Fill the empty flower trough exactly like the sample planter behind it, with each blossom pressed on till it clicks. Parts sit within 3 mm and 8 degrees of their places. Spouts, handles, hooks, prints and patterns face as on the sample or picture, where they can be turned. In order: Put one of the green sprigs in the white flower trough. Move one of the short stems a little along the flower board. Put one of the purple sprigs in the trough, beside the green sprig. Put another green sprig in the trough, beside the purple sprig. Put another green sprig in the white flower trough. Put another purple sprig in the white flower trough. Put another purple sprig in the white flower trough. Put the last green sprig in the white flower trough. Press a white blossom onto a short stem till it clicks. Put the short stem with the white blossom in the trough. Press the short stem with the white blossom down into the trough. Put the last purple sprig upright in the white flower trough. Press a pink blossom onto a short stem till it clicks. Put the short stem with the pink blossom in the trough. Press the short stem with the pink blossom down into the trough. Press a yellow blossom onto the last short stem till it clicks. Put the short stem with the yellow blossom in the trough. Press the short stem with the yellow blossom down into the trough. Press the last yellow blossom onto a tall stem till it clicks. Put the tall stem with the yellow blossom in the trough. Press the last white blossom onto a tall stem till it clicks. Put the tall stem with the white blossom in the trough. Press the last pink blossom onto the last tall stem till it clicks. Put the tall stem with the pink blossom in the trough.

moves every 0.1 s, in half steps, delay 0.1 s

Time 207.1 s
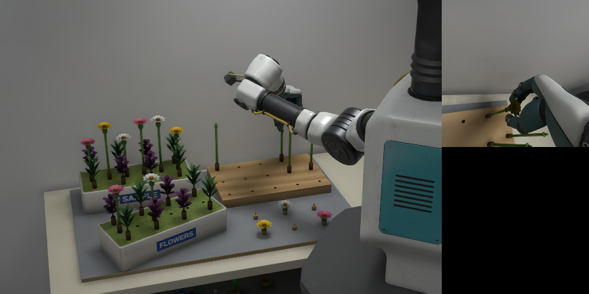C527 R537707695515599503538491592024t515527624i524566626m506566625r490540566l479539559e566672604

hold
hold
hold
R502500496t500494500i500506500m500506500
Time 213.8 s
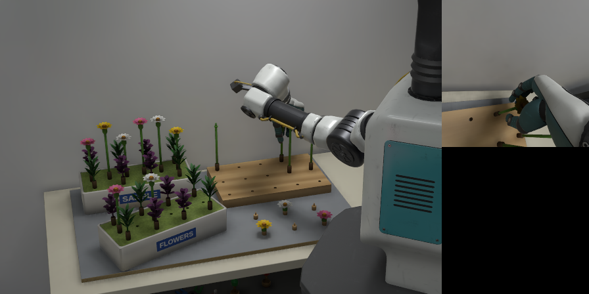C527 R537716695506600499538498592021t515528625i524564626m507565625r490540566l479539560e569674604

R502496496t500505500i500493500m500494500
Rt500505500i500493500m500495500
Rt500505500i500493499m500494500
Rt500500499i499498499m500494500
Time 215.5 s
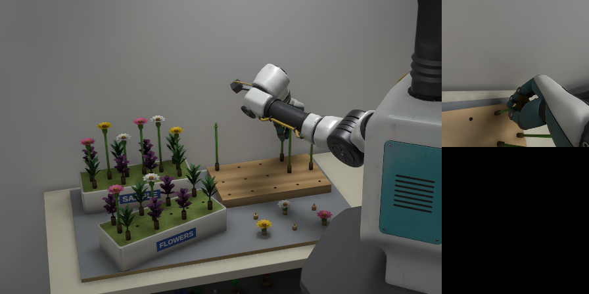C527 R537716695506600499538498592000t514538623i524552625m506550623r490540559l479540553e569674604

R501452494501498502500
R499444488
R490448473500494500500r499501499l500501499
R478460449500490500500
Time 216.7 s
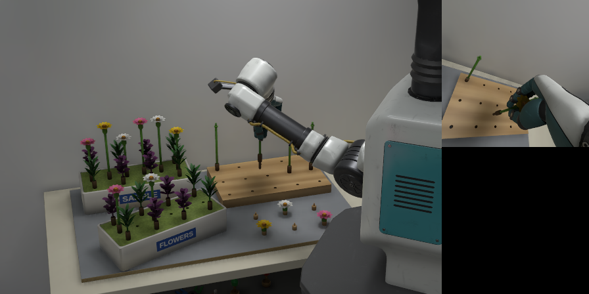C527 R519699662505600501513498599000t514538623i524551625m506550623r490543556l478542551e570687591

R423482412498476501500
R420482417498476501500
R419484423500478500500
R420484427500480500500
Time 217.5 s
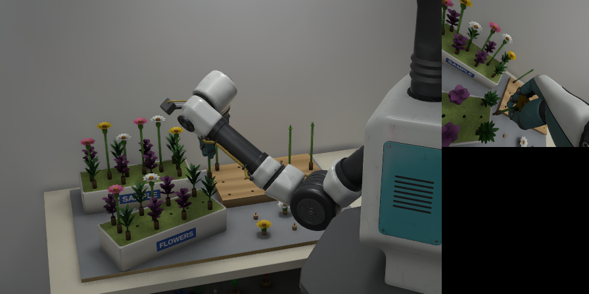C527 R488695631505600503483498598000t514538623i524551625m506550623r490543556l478542551e545688565

R492518489498496501500
R499510496
hold
hold
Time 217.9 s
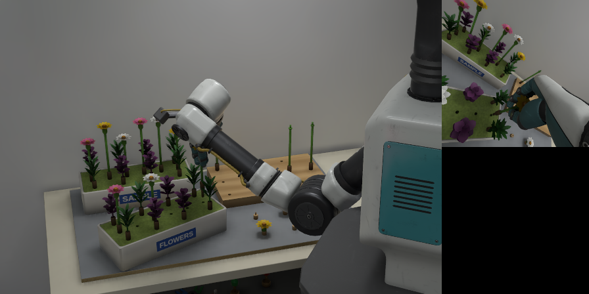C527 R485698628505600502480499598000t514538623i524551625m506550623r490543556l478542551e544689562

hold
R502504496
R502514496
R502518496
R502516496
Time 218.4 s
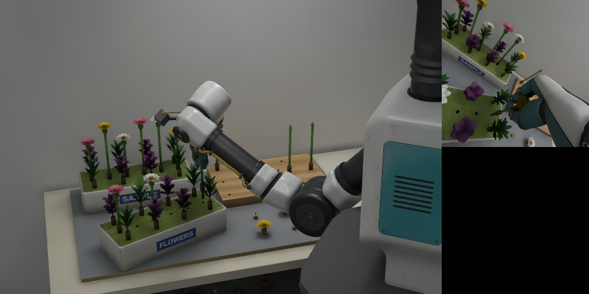C527 R485700628505600502480499598000t514538623i524551625m506550623r490543556l478542551e545690562

R502510496
hold
R500498497
hold
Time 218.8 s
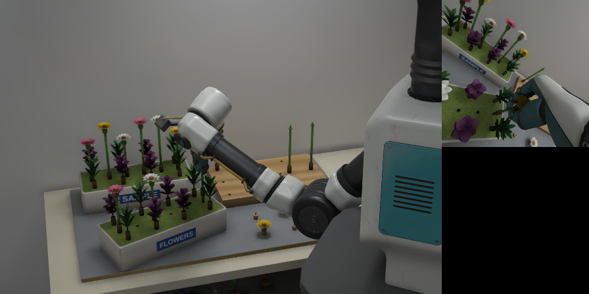C527 R486702628505600502480499598000t514538623i524551625m506550623r490543556l478542551e546690561

hold
Rt501505499i499497499
R500498500t501500500i500501500
R499494498t500498500i500502500m500502500
R500492497t500496500i500504500m500505500
R499490496t500489500i500514500m500513501r500499502l500499501
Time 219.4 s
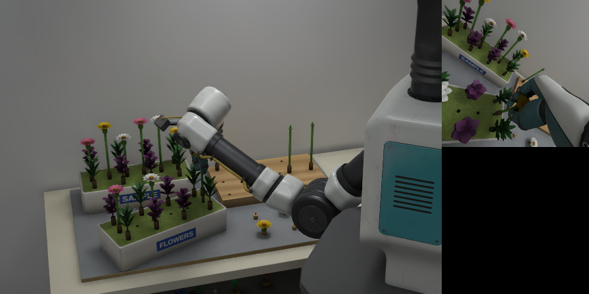C527 R485702628505600502480499598001t514536624i524553625m506551623r490543556l478542551e546690561

R501488494t501476500i500522500m500522502r500497503l501497503
Rt501483501m500520503r500498506l500499504
R500492497t501491501i499511500r500499504l500499503
Rl500501504
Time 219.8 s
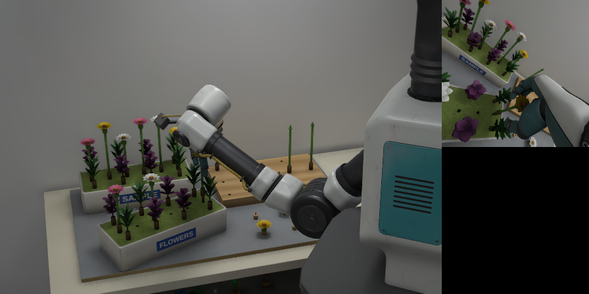C527 R485701628505600502480499598042t514517624i524574625m506573625r490540560l478540554e545690561

R500494497t501501500m501502500r500500502l501499504
Rl501499504
Rr500500502
Rr500500502
Rr500500502
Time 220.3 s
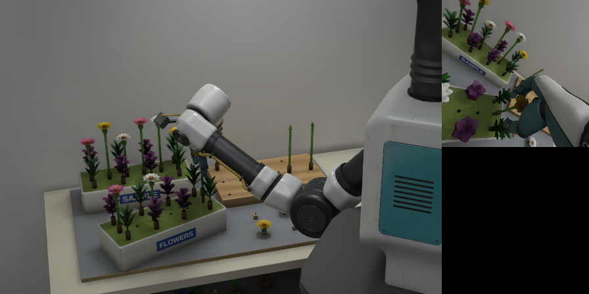C527 R485701628505600502480499598043t515518624i524576625m507576626r490540564l479539559e545690561

Rr500500502
R502476499
R500442500
R500426503
R500442503
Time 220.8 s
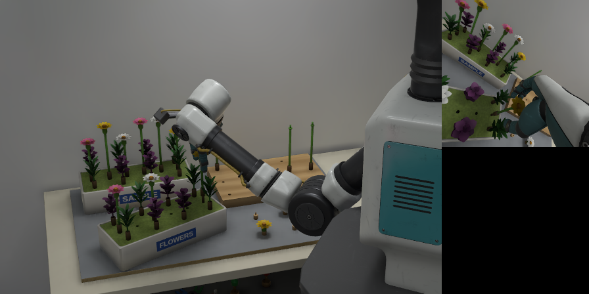C527 R485696628505600502480499598043t515518624i524576625m507576626r490540566l479539559e543688562

R498466511
R496482525
R495492534
R495500531
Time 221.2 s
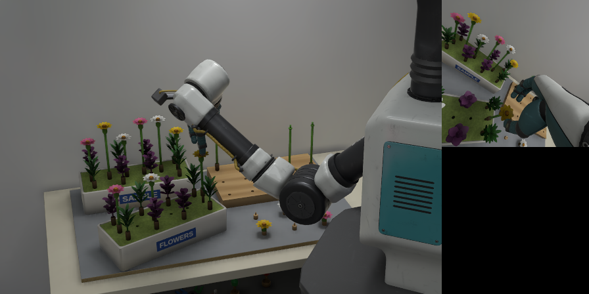C527 R485688631505600502480499598043t515518624i524576625m507576626r490540566l479539559e540684566

R498506521
R500512507
R502516499
R501518494
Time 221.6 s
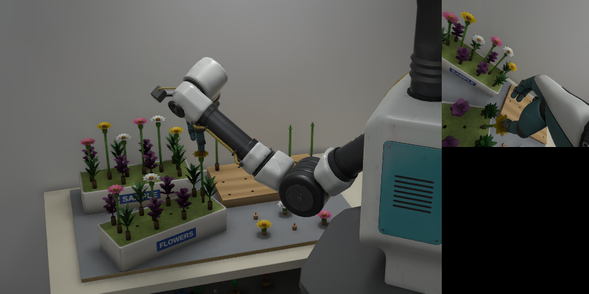C527 R484689636505600502480499598043t515518624i524576625m507576626r490540566l479539559e541683570

R501520494
R502520496
R502518496
R502518496t500499500
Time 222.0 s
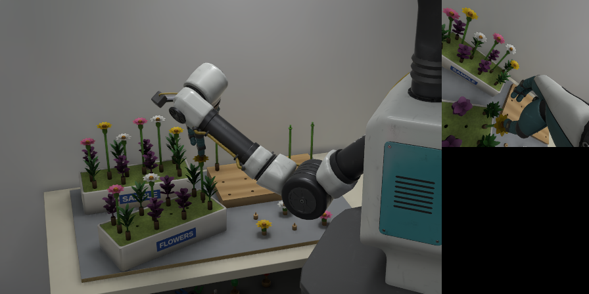C527 R484693636505600502480499598043t515518624i524576625m507576626r490540566l479539559e542684569

R502514496
hold
R502508496502500499500
hold
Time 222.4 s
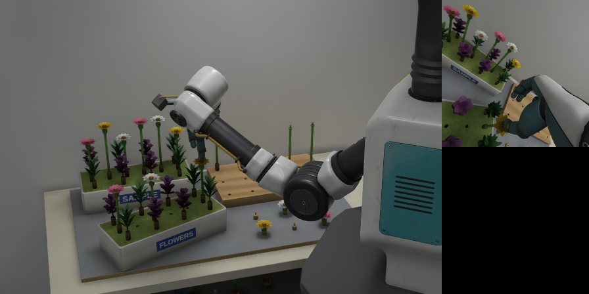C527 R484694636504600502480499598043t515518624i524576625m507576626r490540566l479539559e543685569

hold
R500500497
R502492496
R502490496
hold
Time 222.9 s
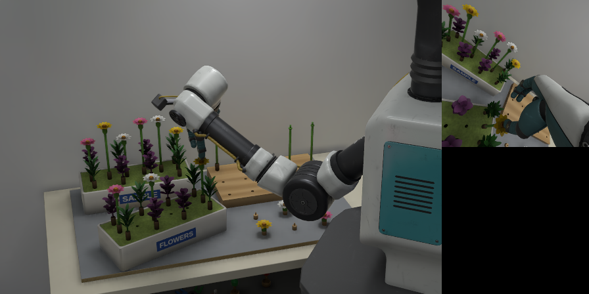C527 R484694636505600502480499598044t515517624i524576625m507576626r490540566l479539559e542685569

hold
Rt500501500
hold
R500488497t500499500i500501500m500501500
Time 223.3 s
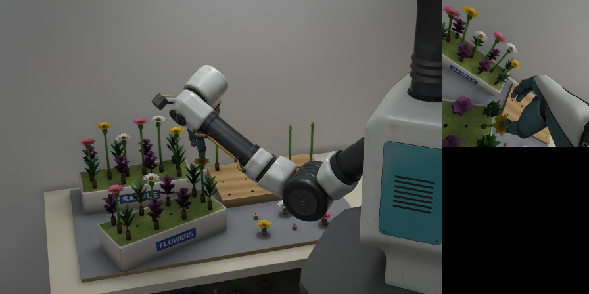C527 R484693636505600503480499598044t515517624i524576625m507576626r490540566l479539559e542685569

R500472497t500499500
R502458496
R507458492500496500500
R516476488503492500500
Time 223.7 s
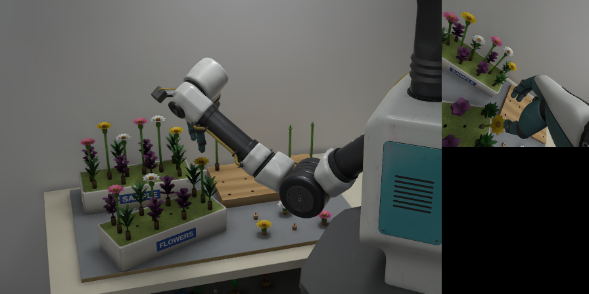C527 R484688635505600503479498598045t515517624i524577625m507577626r490540566l479539559e541683569

R530504483503488500500
R544532475502484499500
R556550469503476498500
R563562464504470499500
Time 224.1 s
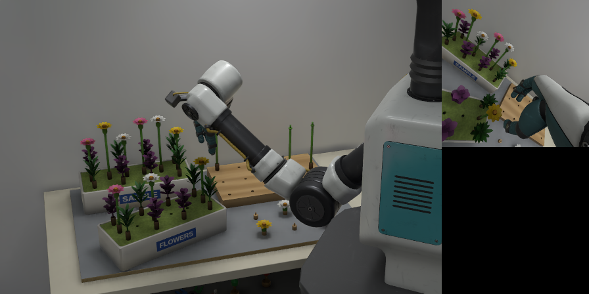C527 R491691632505600505470497595045t515517624i524577625m507577626r490540566l479539559e546688568

R568566460504466499500
R569568462506464498500
R569570462506464498500
R568570460504464499500
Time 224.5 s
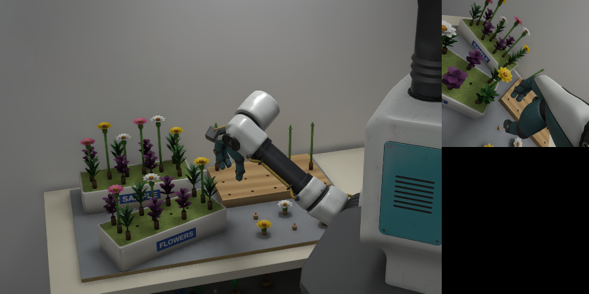C527 R504705625504599510447494585045t515517624i524577625m507577626r490540566l479539559e567700562

R568570460504464499500
R564568463504468499500
R552564469503476498500
R535552480502482499500
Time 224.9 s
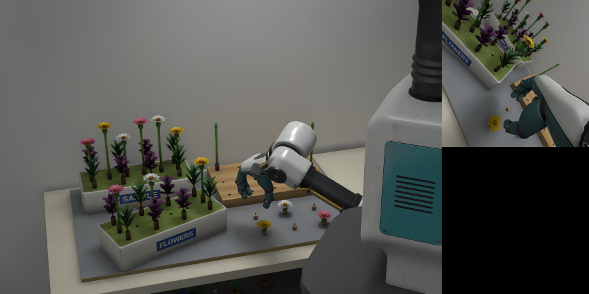C527 R518720618502599514429492570045t515517624i524577625m507577626r490540566l479539559e595705558

R517542490502488499500
R505526496500494500500
R499512498500498500500
hold
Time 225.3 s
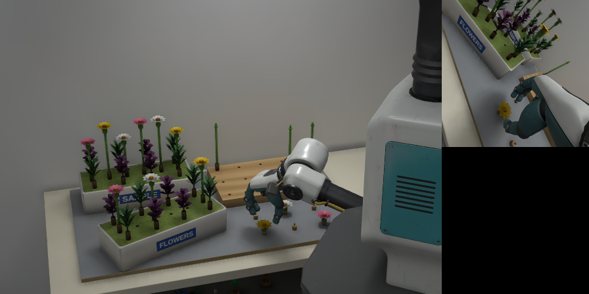C527 R521728616501599515424491564045t515517624i524577625m507577626r490540566l479539559e606704556

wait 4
R497498500
hold
R497500500
hold
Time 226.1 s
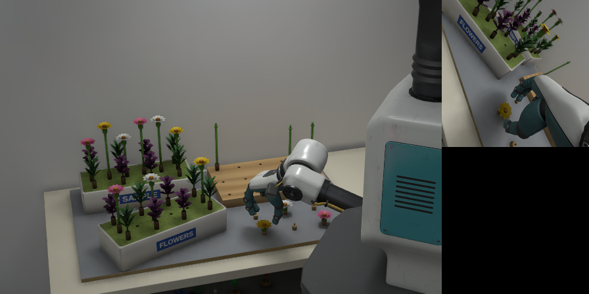C527 R521728616501599515424491564045t515517624i524577625m507577626r490540566l479539559e606704556

hold
hold
R498518497t500511500i500489500m500489500
R498538494t500502500i500499500m500499500
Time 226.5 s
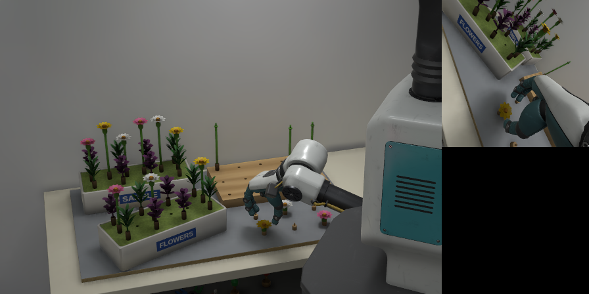C527 R521728616501599515424491564045t515517624i524577625m507577626r490540566l479539559e606704556

R499544496t500504500i500496500m500496500
R499536498t500504500i500495500m500495500
R499520498t500501500i500497500m500497500
Rt500501500i500498500m500498500r500500499l500500499
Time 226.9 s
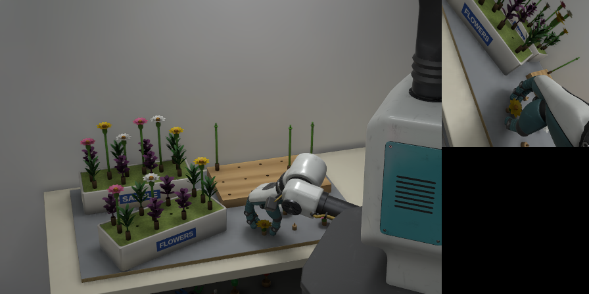C527 R521737616502599515424491564031t515523624i524569626m507569626r490540566l479539559e606704553

R499498498t500501500i500498500m500498500r500500501l500500501
Rr500500499l500500499
Rt500504500r500500501l500500501
R499494498t500502500i500498500m500498500r499500500l500500499
R499490498t500503500i500499500m500499500r500500501l500500501
R499480498
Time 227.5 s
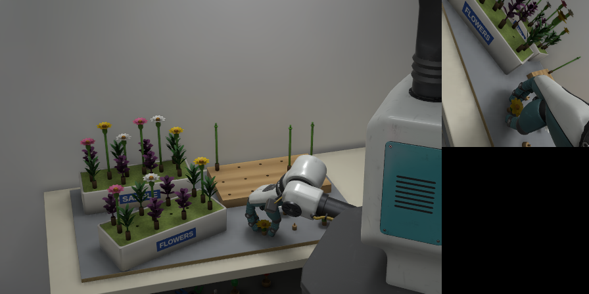C527 R521737616501599515424491564025t515526624i524566626m507566626r490540566l478539559e606704552

R499472498500502500500
R503462508500506500500
R511452525500514500500
R521444546500522500500
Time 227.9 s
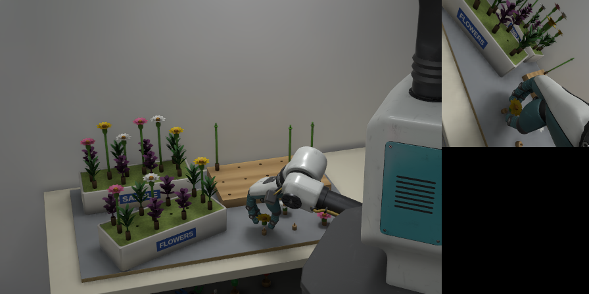C527 R522731617502599515426491567023t515528624i524566626m507566626r490540566l478539560e606704554

R532442568500530500500
R538446579500536500500
R539448580502538499500
R537450577502540499500
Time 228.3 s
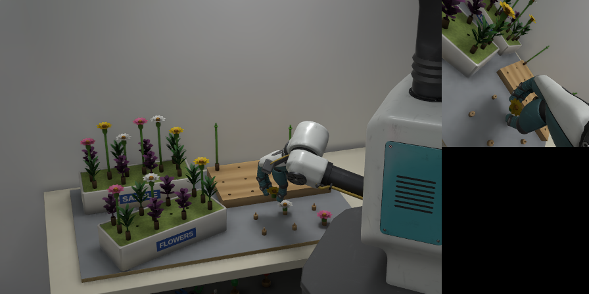C527 R528720631504599514442491581023t515528624i524566626m507566626r490540566l478539560e610699570

R534452574502540499500
R535454571500540500500
R535454571500540500500
R535454571502540499500
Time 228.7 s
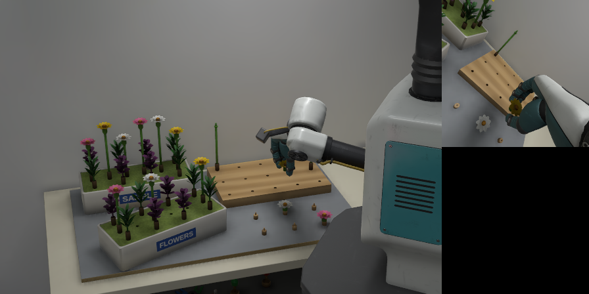C527 R536711646508599512467491594023t515528624i524566626m507566626r490540566l478539560e613689587

R535456571502540499500
R534454574500540500500
R536452576500540500500
R537450577502538499500
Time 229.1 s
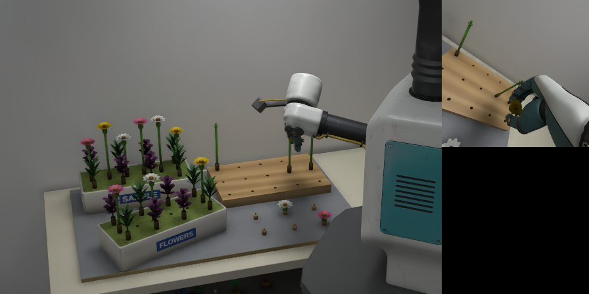C527 R544703662511599509495492600023t515528624i524566626m507566626r490540566l478539560e612679599

R539452578502536499500
R537458574502530499500
R532468564500524500500
R524486542500518500500
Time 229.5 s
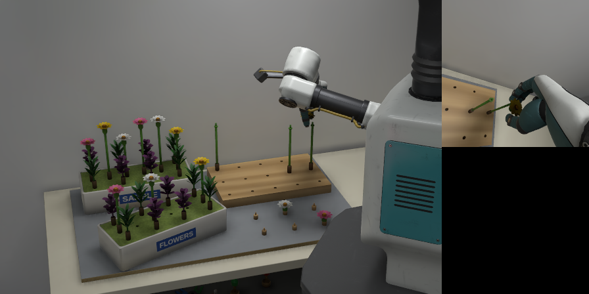C527 R552694678513599506519492598023t515528624i524566626m507566626r490540566l478539560e607671607

R514504522502512499500
R505514506502506499500
R500508500
hold
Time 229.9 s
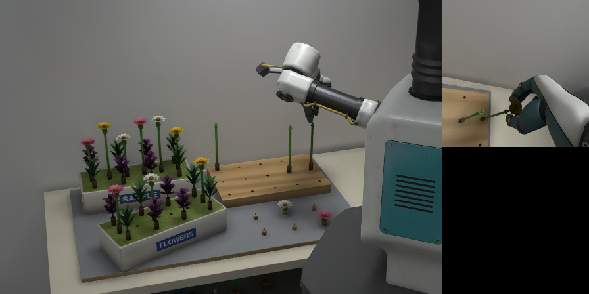C527 R554695682514599505526492596023t515528624i524566626m507566626r490540566l478539560e603671608

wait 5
R500496497
hold
hold
hold
R502504496
R504510495
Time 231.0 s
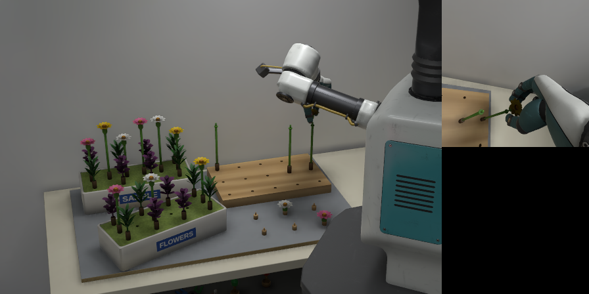C527 R554696682514599505526491596023t515528624i524566626m507566626r490540566l478539560e603671608

R504512495
R503508498
R503504498
hold
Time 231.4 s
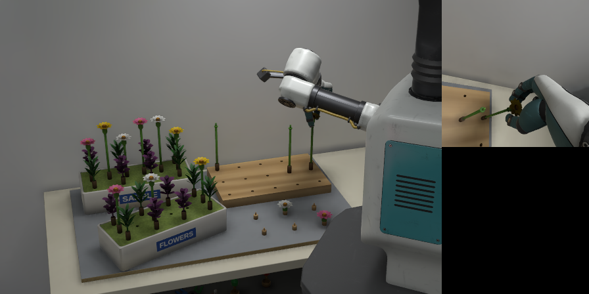C527 R555698682514599505526491596023t515528624i524566626m507566626r490540566l478539560e605672607

hold
hold
R499500498t500490500i500511500m500511500
R499504498
R500500497
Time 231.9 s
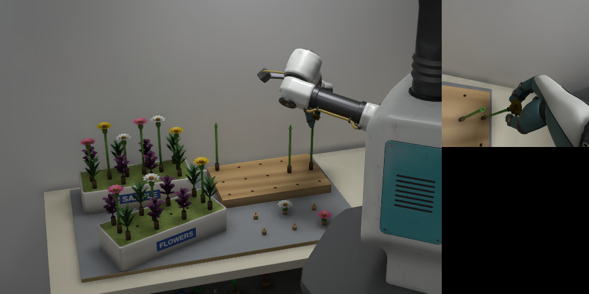C527 R555699682514599505526491596026t515526625i524568626m507568626r490540566l478539560e605672607

R500490497
R499476498
R499468498
R501466502500500503500
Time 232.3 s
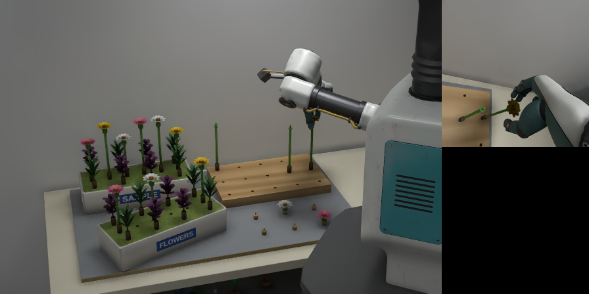C527 R555698682514599505526491596044t515518624i524576626m507577626r490540566l478539560e605672608

R503468508496500505500
R507476520494500509500
R512486531494500512500
R514500532495500514500
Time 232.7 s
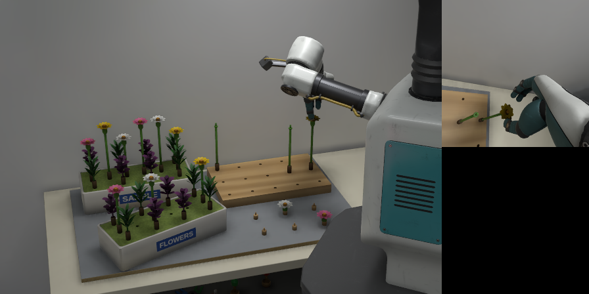C527 R555692684510599503526494596044t515518624i524576626m507577626r490540566l478539560e607666611

R511508525495500514500
R505514514
R502514503
R500518497
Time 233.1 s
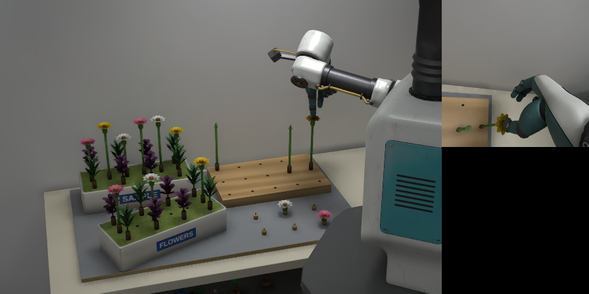C527 R557694690502600499526500596044t515518624i524576626m507577626r490540566l478539560e611661613

R500524497500500500500
R500528497
R500532497
hold
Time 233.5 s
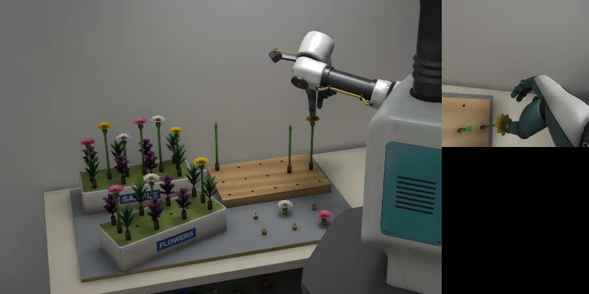C527 R557694690501600500526500597044t515517624i524576626m507577626r490540566l478539560e610661613

R500532497
hold
R500528497
R501520494t500501501
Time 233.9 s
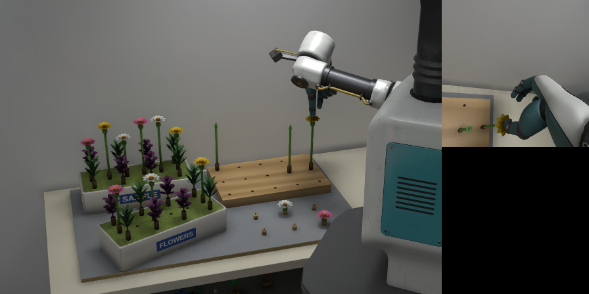C527 R557695690500600499526501597045t515517624i524576626m507577626r490540566l478539560e610661613

R501508494
R499498496
R498488494505500496500
R493484478507500492500
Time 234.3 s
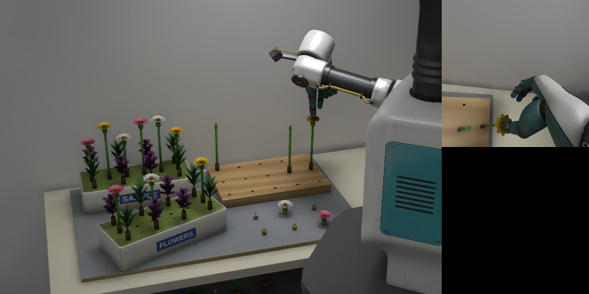C527 R557694690501600498526502596044t515517624i524576626m507577626r490540566l478539560e611660613

R488482459508500487500
R484490455508500484500
R486498463508500484500
R492510479506500488500
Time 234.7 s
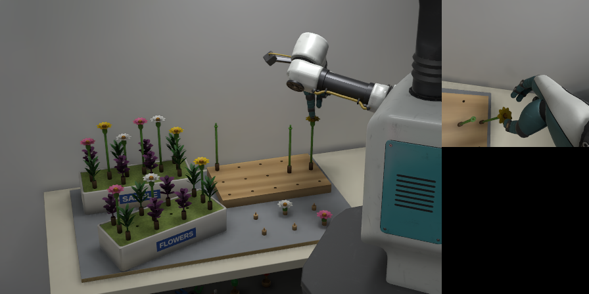C527 R556692685508600503526495596044t515518625i524577626m507577626r490540566l478539560e609664611

R499516491502500493500
R502512499
hold
hold
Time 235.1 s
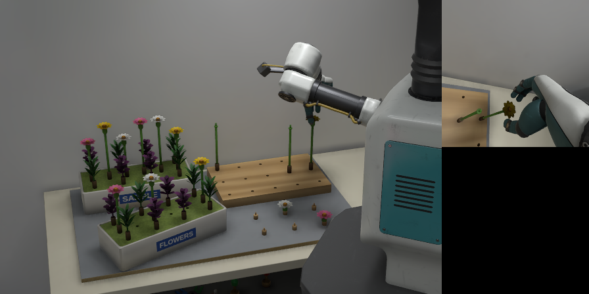C527 R555695682514599505526491596044t515518625i524576626m507577626r490540566l478539560e605670608

hold
R500512497t500506500i500494500m500494500
R503528500
R503530500t500506500i500494500m500494500
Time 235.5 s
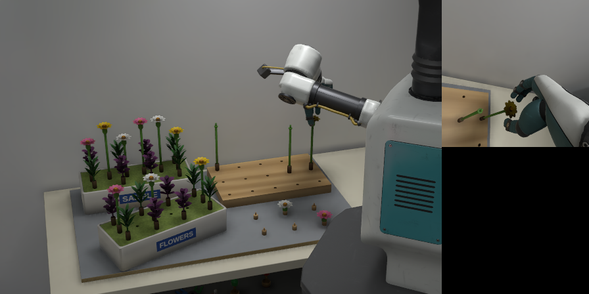C527 R555697682514599505526492596038t515520625i524574626m507574626r490540566l478539560e605671608

R502520499t500505500i500494500m500494500
R500510497t500502499i500498499m500498499l501500499
R500504497t500502499i500498499m500498499r500500499
Rt500502500i500498500m500498500
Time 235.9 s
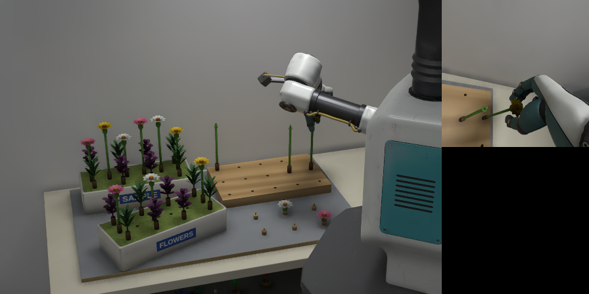C527 R556701683514599505526492596027t515526624i524568625m507568625r490540566l479539560e605673607

Rm500498500
R500492497t500501500i500499500l500500499
R500486497t500501500r500500501l500500501
R500480497l500500501
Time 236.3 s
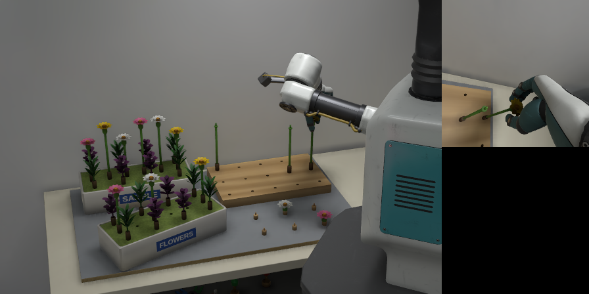C527 R556701683514599505526491596024t515527624i524566625m507566625r490540565l479539559e605673607

R499476498
R498482497
hold
R500496497
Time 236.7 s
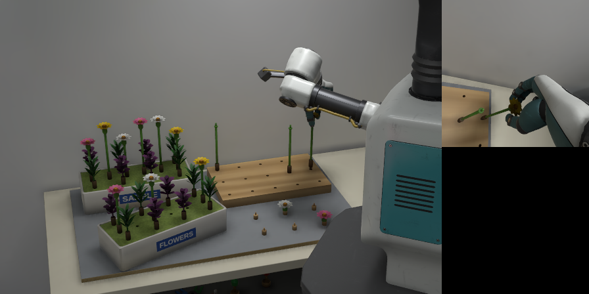C527 R555698683514599505526492596023t515528624i524566625m507566625r490540566l479539560e605671608

hold
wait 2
R503516500494500509500
R504534502490500517500
R506540501493500515500
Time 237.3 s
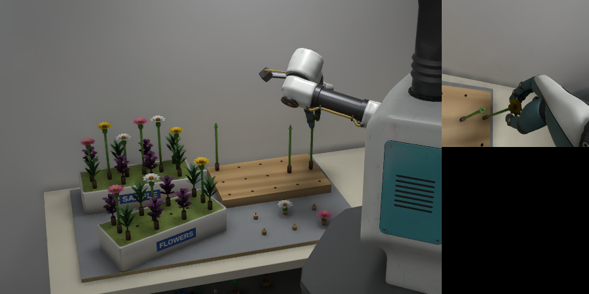C527 R556701683510599503526495596023t515528624i524566625m507566625r490540566l479539560e606671608

R502532499498500507500
R500518497
hold
hold
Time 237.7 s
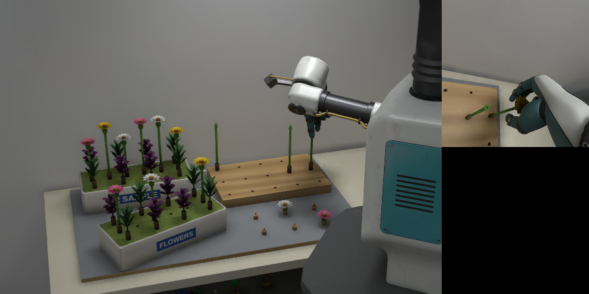C527 R556707683505600500526498596023t515528624i524566625m507566625r490540566l479539560e610670607

hold
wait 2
Rt500505500i500496500m500495500
hold
Rt500505500m500495500
